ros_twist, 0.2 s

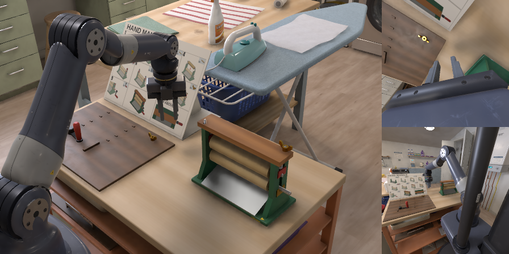R 606 137 132, 0 -1 -100, 74 -67 1, 29. Base. Camera -169 -763 860, 58 60 -55, 70 -71 -4

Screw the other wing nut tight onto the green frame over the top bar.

twist: {linear: {x: -0.006, y: 0.152, z: -0.102}, angular: {x: 0.00, y: -0.01, z: 1.26}}
gripper: {position: 0.029}
cmd_vel: {linear: {x: 0.000, y: 0.000}, angular: {z: 0.00}}
